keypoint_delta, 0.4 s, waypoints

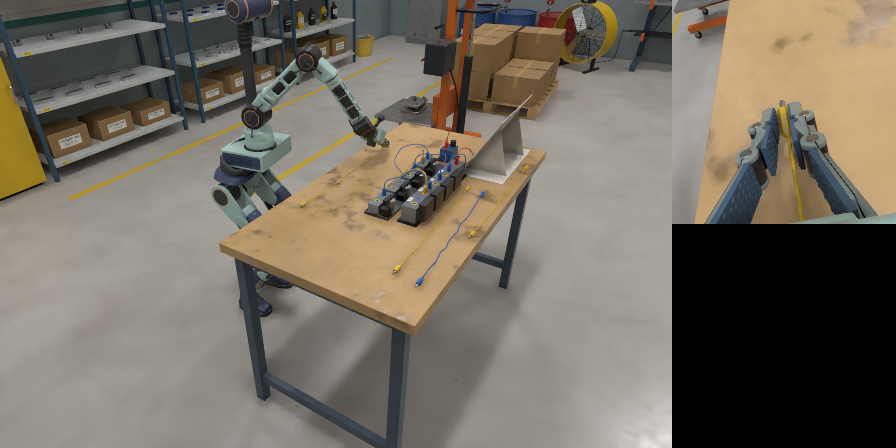R 211 897 2146, 41 58 70, 87 0 -50, 13. Base. Camera 944, -1 53 85, 100 2 0

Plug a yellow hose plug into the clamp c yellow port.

R523403452441554458425554482
